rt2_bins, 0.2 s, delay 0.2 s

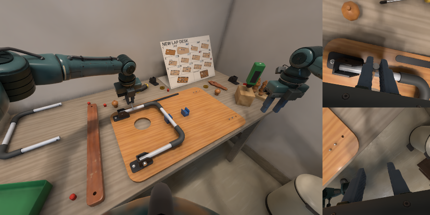R 507 -449 117, 0 -1 -100, -2 -100 1, 40. L 620 156 73, 22 11 -97, 47 -88 1, 13. Base. Head 0 40. Camera 114 0 456, 77 0 -64, 0 -100 0

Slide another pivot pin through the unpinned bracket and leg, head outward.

0 128 128 128 128 128 128 163 131 129 124 128 128 128 232 128 128 128 128 128
